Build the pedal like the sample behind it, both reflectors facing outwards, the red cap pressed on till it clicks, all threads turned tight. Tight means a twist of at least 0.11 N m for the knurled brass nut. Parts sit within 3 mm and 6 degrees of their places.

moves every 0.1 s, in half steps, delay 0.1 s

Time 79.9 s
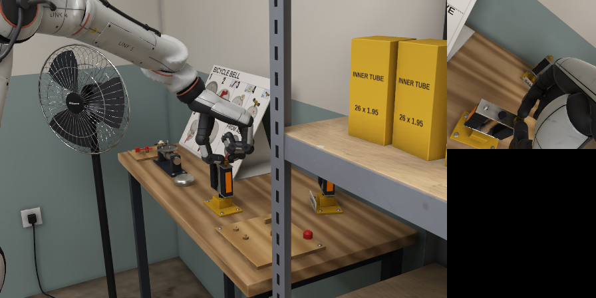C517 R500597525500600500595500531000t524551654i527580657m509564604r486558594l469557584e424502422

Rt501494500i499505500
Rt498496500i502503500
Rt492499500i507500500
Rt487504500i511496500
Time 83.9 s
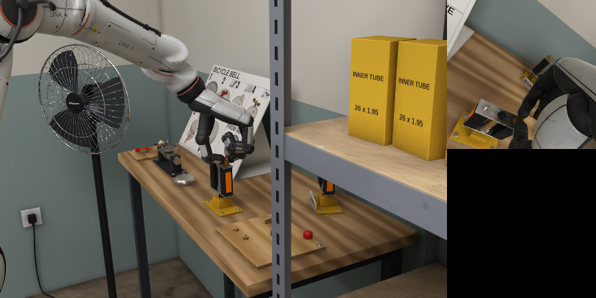C517 R500597525500600500595500531001t525550654i526580657m510564604r486558594l469557584e424502422

Rt497496500i503503500
Rt491500500i508500500
Rt487504500i511496500
Rt488506500i510494500
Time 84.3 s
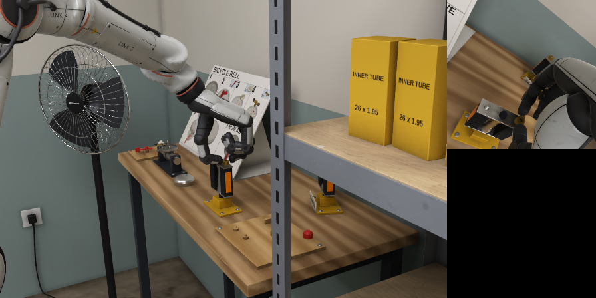C517 R500597525500600500595500531007t522546654i529584657m509564604r486558594l469557584e424502422

Rt495506500i505494500
Rt501506500i499494499
Rt505506500i496494499
Ri496495499
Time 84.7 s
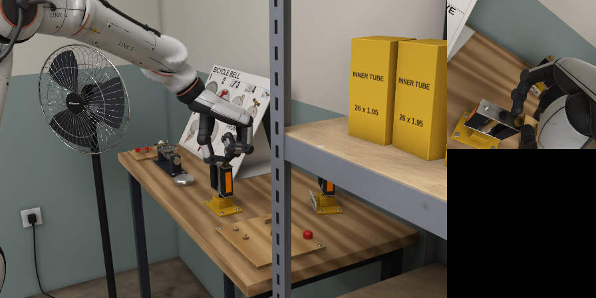C517 R500597525500600500595500531000t512553654i538577657m509564604r486558594l469557584e424502422

Rt504503499i497497499
Rt505502498i497498498
Rt506501498i496498498
Rt507501498i495499498
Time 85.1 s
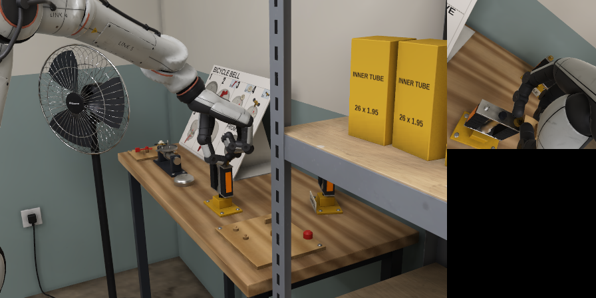C517 R500597525500600500595500531000t514554655i535576657m509564604r486558594l469557584e424502422

Rt508502498i495498498
Rt508502498i495498498
Rt507503498i496497498
Rt506503499i497497498
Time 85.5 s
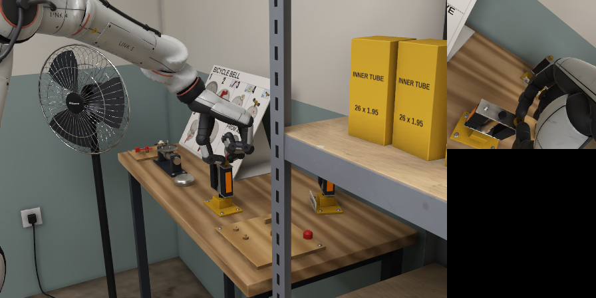C517 R500597525500600500595500531000t520551654i529579657m509564604r486558594l469557584e424502422

Rt503499500i498500499
Rt502496501i499503500
Rt502494500i500505500
Rt499495500i501504500
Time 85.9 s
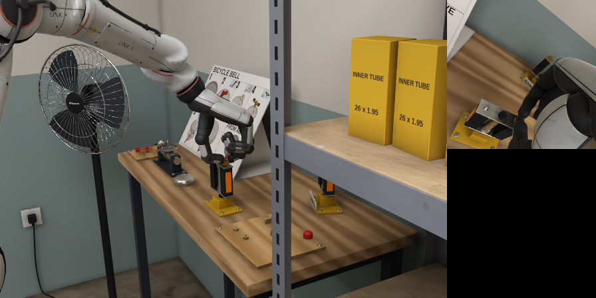C517 R500597525500600500595500531001t525550654i526580657m510564604r486558594l469557584e424502422

Rt493499500i506501500
Rt488503500i510497500
Rt487506500i511495500
Rt492506500i507494500
